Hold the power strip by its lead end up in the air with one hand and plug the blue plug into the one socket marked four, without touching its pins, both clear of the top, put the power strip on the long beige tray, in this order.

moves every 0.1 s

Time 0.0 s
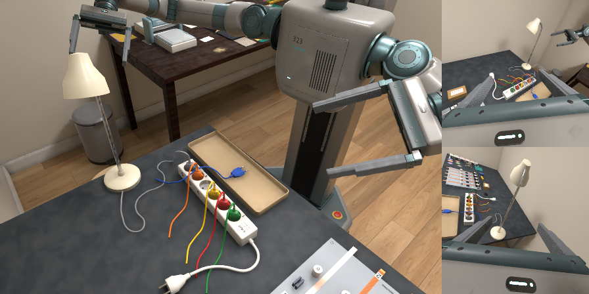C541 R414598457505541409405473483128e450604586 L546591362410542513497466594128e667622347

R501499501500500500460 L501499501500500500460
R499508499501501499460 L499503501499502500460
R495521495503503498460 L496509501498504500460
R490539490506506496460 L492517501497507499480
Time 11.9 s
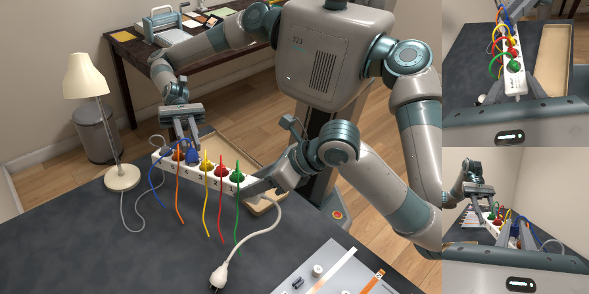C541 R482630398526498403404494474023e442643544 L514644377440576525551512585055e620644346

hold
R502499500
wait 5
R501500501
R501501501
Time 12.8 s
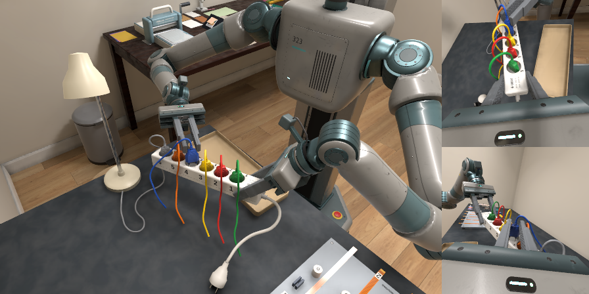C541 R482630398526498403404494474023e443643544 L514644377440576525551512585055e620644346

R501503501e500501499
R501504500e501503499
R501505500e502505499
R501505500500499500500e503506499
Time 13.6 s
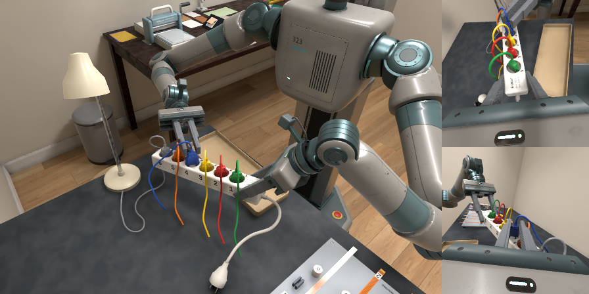C541 R482632398527498404404494474023e444646544 L514644377441577525551512585055e620643346

hold
hold
hold
hold
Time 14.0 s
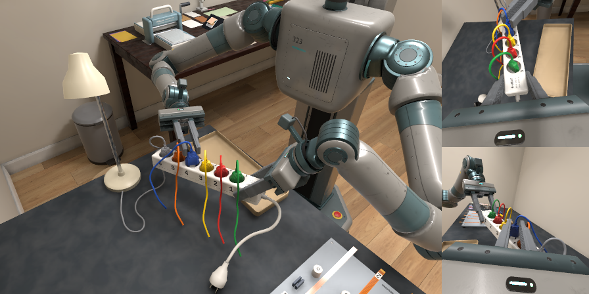C541 R482632398526498404404494474023e444646544 L514644377441577525551512585055e620643346

hold
hold
hold
R501500501500500500510
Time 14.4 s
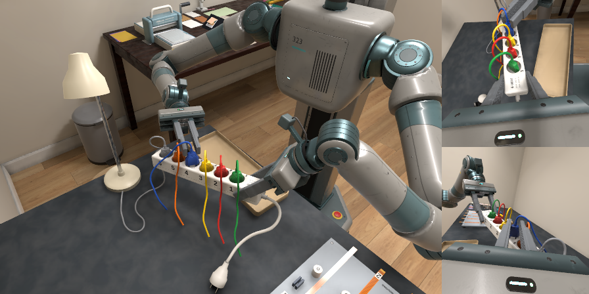C541 R482632398527498404404494474022e444646544 L514644377441577525551512585055e620643346

R501500501500500500507
hold
hold
hold
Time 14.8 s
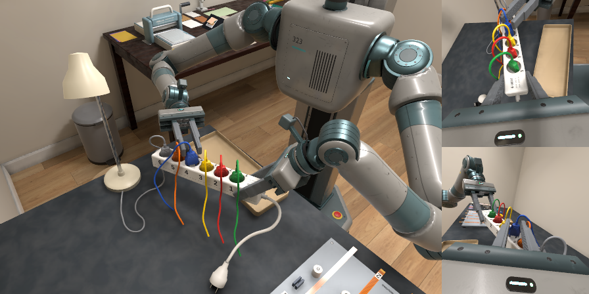C541 R482632398526498404404494474029e444646544 L514644377441576525551512585055e620644346

R500498506501501499500
R499499513502502496500
R501501521501502492500
R504504526497501488500
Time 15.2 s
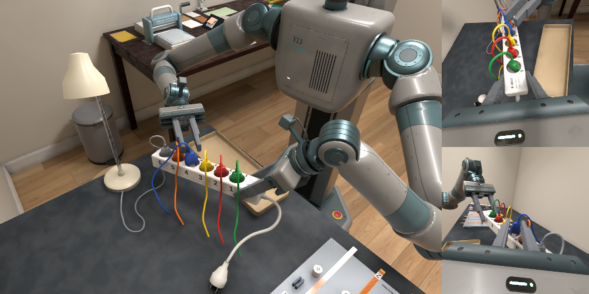C541 R482632401525498403403499475029e445647547 L514644377440576525551512585055e620644346

R511509526495500484500
R517515524494499480500
R519522517496498476500
R518528510498497473500
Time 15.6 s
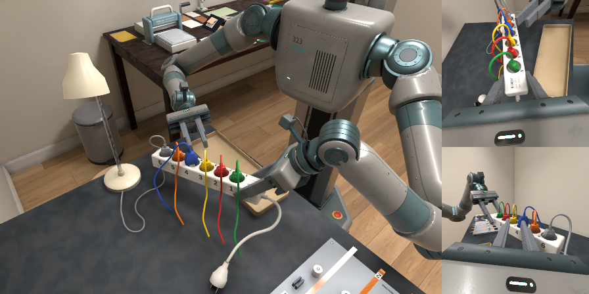C541 R486637408525489404405518474029e453655555 L514644377440576525551512585055e620644346

R513524505503495462500
R507516502509493448500
R504507501514490436500
R502501501517489430500
